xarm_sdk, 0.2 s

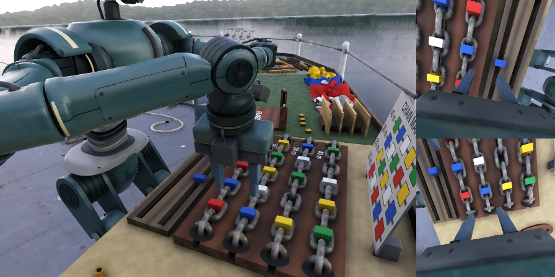R 454 -232 135, 0 20 -98, 100 0 0, 50. L 337 -41 77, 0 -20 -98, -100 0 0, 50. Base. Camera 584 -607 399, -39 82 -41, 91 42 -3
right.set_servo_cartesian([454.4, -232.2, 135.5, 180.0, -11.8, 90.2])
right.set_gripper_position(383)
left.set_servo_cartesian([336.8, -41.2, 77.2, -180.0, -11.7, -90.3])
left.set_gripper_position(383)
base.move(0.0, 0.0, 0.0)

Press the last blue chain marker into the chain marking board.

right.set_servo_cartesian([404.4, -249.7, 134.5, 180.5, -11.8, 90.2])
left.set_servo_cartesian([318.4, -55.6, 76.1, -180.0, -11.8, -90.4])
